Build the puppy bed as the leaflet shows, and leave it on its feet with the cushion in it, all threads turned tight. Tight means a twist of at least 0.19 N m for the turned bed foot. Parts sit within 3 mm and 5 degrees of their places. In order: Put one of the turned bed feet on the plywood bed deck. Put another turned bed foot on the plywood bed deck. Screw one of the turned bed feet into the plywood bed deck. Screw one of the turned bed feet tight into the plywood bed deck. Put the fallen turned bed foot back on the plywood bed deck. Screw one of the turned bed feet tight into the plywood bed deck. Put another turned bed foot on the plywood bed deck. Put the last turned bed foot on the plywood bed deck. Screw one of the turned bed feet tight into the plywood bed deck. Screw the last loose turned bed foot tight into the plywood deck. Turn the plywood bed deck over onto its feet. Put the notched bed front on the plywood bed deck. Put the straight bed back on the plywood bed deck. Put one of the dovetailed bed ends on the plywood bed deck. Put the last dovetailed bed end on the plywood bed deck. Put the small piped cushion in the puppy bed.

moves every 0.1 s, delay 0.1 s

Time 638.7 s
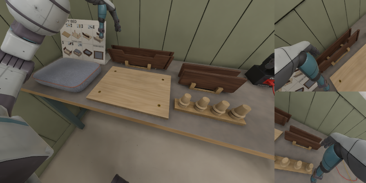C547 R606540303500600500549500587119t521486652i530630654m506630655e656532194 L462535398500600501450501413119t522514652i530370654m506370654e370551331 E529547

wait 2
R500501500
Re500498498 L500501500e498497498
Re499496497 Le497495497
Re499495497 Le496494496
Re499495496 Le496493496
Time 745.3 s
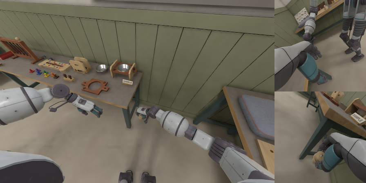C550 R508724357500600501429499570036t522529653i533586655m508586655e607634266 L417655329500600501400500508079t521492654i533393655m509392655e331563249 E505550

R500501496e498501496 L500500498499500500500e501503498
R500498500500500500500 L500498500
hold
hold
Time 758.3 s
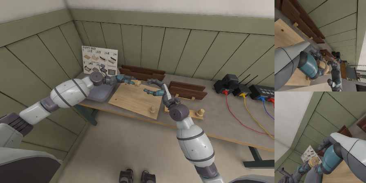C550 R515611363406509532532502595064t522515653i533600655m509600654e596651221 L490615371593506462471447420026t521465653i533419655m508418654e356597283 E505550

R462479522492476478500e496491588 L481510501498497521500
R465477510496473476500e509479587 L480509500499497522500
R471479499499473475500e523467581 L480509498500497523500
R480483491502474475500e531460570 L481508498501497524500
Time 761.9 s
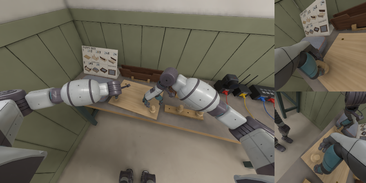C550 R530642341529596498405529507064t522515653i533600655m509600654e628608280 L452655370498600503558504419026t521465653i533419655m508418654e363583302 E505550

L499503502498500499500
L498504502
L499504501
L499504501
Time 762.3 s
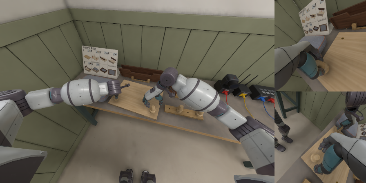C550 R530642340529596498405529507064t522515653i533600655m509600654e628608280 L451656371500600502558502419026t521465653i533419655m508419654e363583302 E505550

L499505500500503500500
L499505500500519500500
L498505500500537500500e471478479
L498505500499548499500e466471473
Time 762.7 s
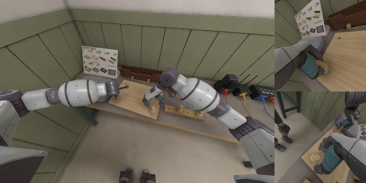C550 R530642341529596498405529507064t522515653i533600655m509600654e628608281 L451656371499600502536502407026t520465653i533419655m508419654e358579298 E505550

L497506500499550499500e468471473
L498506500500548499500e474474476
L498506500499546499500e481476483
L498506500499541499500t505464487m500518493e488478490
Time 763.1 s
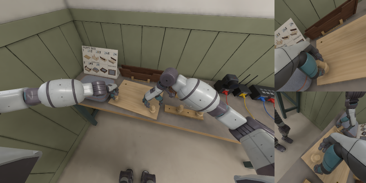C550 R530641340529596498405529507064t522515653i533600655m509600654e628608281 L451656371500600501463501407026t521465653i533419655m508419654e347568289 E505550

L498506500499535499500
L498506500499531499500
L498506500499529499500
L499506500499526499500e504481512
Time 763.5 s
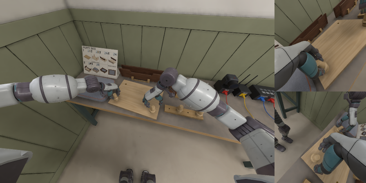C550 R530642341529596498405529507064t522515653i533600655m509600654e628608281 L451656371501600502431502428026t521465653i533419655m508419654e346560290 E505550

L499506500499524500500e506482515
L499506500499524500500
L499506500499520500500
L499506500499511500500
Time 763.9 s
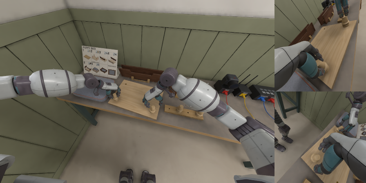C550 R530641340529596498405529507064t522515653i533600655m509600654e628608281 L451656371502600501411502455026t522465653i533419655m508419654e347555294 E505550

L499506500499504500500
hold
hold
hold
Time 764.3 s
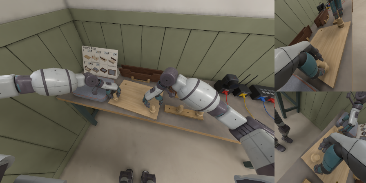C550 R530641340529596498405529507064t522515653i533600655m509600654e628608281 L451656371502600501410502456026t522465653i533419655m508419654e348555294 E505550

L499504500
L499502500
L499499500
L500497500t503464486
L500495500
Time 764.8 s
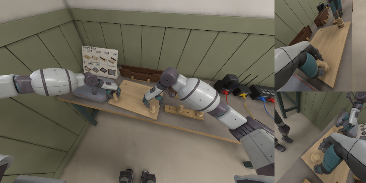C550 R530641340529596498405529507064t522515653i533600655m509600654e628608280 L451655371502600501410502456026t522465653i533419655m508419654e348555293 E505550

L500494500
hold
hold
hold
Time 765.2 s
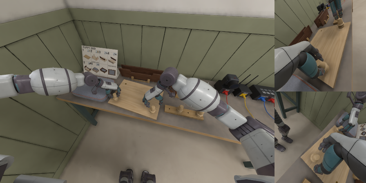C550 R530641340529596498405529507064t522515653i533600655m509600654e628607280 L451655371502600501410502456026t521465653i533419655m508419654e348555293 E505550

hold
L499499499
L499500499
L500501499
L500500499
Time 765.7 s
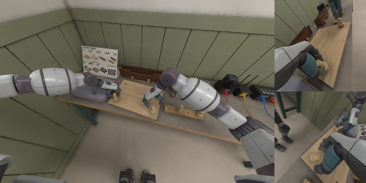C550 R530641340529596498405529507064t522515653i533600655m509600654e628607280 L451656371502600501410502456026t521465653i533419655m508419654e348555293 E505550

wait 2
Lt501482495i499511497m500510496
Lt500499500i500500501m500501500
Lt500501500i500499500m500499500
L500500499499498500500
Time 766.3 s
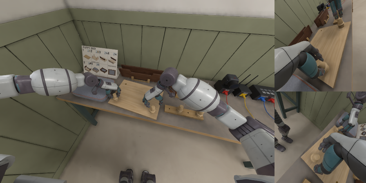C550 R530641340529596498405529507064t522515653i533600655m509600654e628608280 L451655371502600501410502456029t521467653i534418656m508418655e348555294 E505550

L501501499498491502500t500500499i499500499m500499499
L501501500498482503500t500501500i500499500m500499500e499503498
L502500501498477504500t500505500i500495500m500495500e498512494
L502500501498476504500t501508500i500491499m500492500e499521493
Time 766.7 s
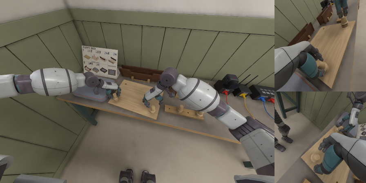C550 R530641340529596498405529507064t522515653i533600655m509600654e628608280 L451656371499600498419498442032t521468653i534416655m508416655e347557293 E505550

L501499502498473504500i500493500m501494500e501525494
L501500503497468504500t500503500i500497500
L502499503497463504500
L502499503495457503500i500501500
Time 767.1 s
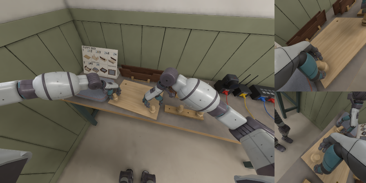C550 R530641340529596498405529507064t522515653i533600655m509600654e628608280 L451655372496600491455490411046t521475653i534409655m509409655e349565292 E505550

L501501502494452503500
L499500502493448502500e520517519
L499500501493447501500
L498500501493446499500e522515520
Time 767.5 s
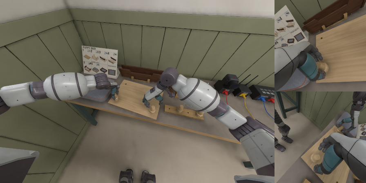C550 R530641340529596498405529507064t522515653i533600655m509600654e628607280 L451655372504598482514482403045t521475653i534409655m509409655e356572299 E505550

L498502499493446498500i500501500m500501500
L497501499494447498500t500496500i500505500m500504500
L498501497496447498500t500493500i500508500m500508500e519517512
L499501497498447499500t500490500i500506500m500510500
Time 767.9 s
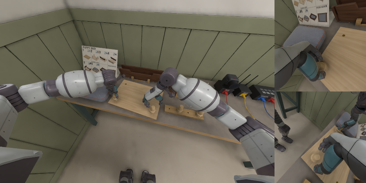C550 R530641340529596498405529507064t522515653i533600655m509600654e628608280 L451655372523596484576472441041t521473653i534413655m509411655e363579304 E505550

L500501496499447500500t500491500i500506499m500500499e520518511
L502502495498462501500t500501500i500502500m500504498
Lt500496498i500503499m500507497
Lt500496498
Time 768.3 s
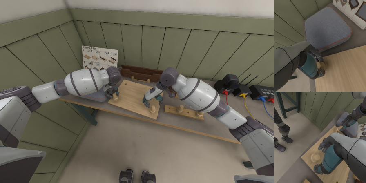C550 R530641340529596498405529507064t522515653i533600655m509600654e628608280 L451655372529596500596471496034t521468653i534418655m510410655e369584307 E505550

L502501499499502499500t500497499i499502499
L503501500499519499500t500497500
L503501501499543499500t500495500i499502500
L504501501499558499500t500494499m499508498e480479491
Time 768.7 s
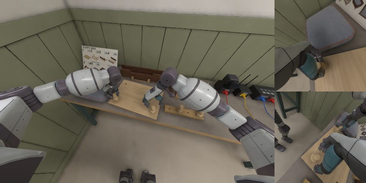C550 R530641340529596498405529507064t522515653i533600655m509600654e628608280 L451655372528596495594472481033t522468653i533418654m509411655e367582306 E505550

L504501501499562499500t500493498i500503499e479477489
L504501501499561499500t500492498i500505499m500509498e480479488
L504501500499560499500t500491498e482483487
L503501499499558498500t500489498m500509498e484485488
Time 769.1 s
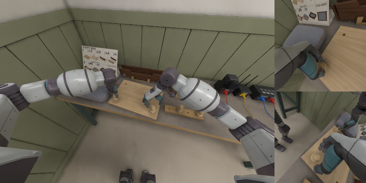C550 R530641340529596498405529507064t522515653i533600655m509600654e628608280 L451655373513596475548472417032t522468653i534420654m509413655e360574302 E505550

L503501499499555498500t500488498i499505499m500509498
L502501498499552498500t500487497m500510497
L502501498499550499500e493489497
L501502498499549499500t500485496i499506498m500510497
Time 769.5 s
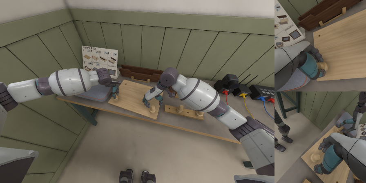C550 R530641340529596498405529507064t522515653i533600655m509600654e628608280 L452655372492596472478471407032t523469653i534420654m509413655e356569300 E505550

L501502498499548499500
L500501498498546499500t499483496i499507498m500510497
L500501499498546500500t498482495m499511496e506494508
L500502499498546500500
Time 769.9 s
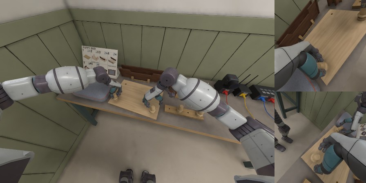C550 R530641340529596498405529507064t522515653i533600655m509600654e628608280 L452655372477596483426471440032t525469653i534420654m509414655e356567301 E505550

L499501499498547500500t498480495i499508498m499512496
L499502498498547500500
L499502499499549500500t498479494i499510497e514500516
L498502499499552501500t497478494m500513496
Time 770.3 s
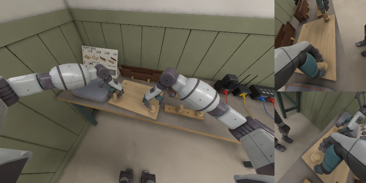C550 R530641341529596498405529507064t522515653i533600655m509600654e628608281 L452655372472596503404471506031t525468653i534420654m508414655e360567306 E505550

L498501500499555501500t497477493
L498501500499557501500e520500521
L498501500499560501500t497475493i498511497m500514495
L498501501499562502500e522496521
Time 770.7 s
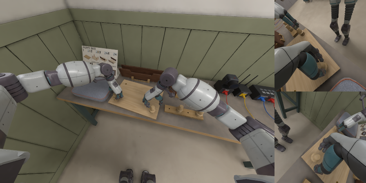C550 R530641340529596498405529507064t522515653i533600655m509600654e628608281 L451655371480596521430471565031t525468653i534420654m509414655e366567312 E505550

L498501501500564502500t498473492i498512497m499515495
L499501502500564501500e518492516
L500502501500564501500t498482495i498509497m500511496
L500502502501564501500t499496499i500502499m500502499e510489511
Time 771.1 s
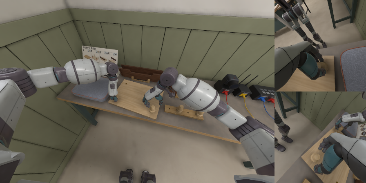C550 R530642341529596498405529507064t522515653i533600655m509600654e628608281 L451655372503596529506471596031t525468653i534420655m509414655e372565318 E505550

L501502501501557500500t500501500i500499500m500499500
L503501501500535500500t499501500
L503501500t499501500m500499500
Lt499501500i500501500m500498500
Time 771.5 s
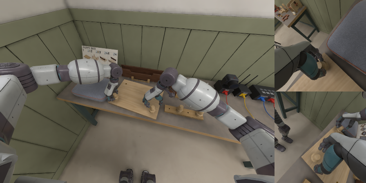C550 R530642341529596498405529507064t522515653i533600655m509600654e628608281 L451655372519596522562471573035t525469653i534416655m509413655e374562320 E505550

Lt500504500i500498499m500496500
Lt498505500i499493499m500495500
L501501500500501500500i499492499m500498500
Lt497502500i499494500
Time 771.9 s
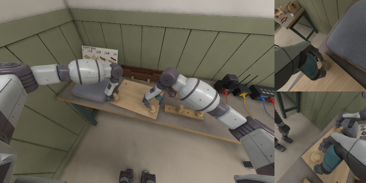C550 R530641340529596498405529507064t522515653i533600655m509600654e628608280 L451656372519596522562471573044t524474653i534410654m509408655e374562320 E505550

L501500499500492500500i500499500
L501500499500470500500i500501501
L502501498500451500500e497508496
L502501499500442500500
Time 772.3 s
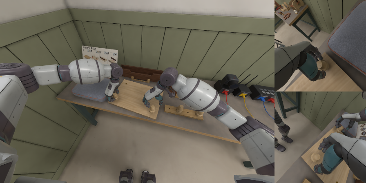C550 R530641341529596498405529507064t522515653i533600655m509600654e628608281 L451655372512596526541471587045t522475653i534409655m509409655e373564319 E505550

L503500500501441500500
L503500500500441500500e488506488
L503500501500441499500
L503499502501441499500e483501485
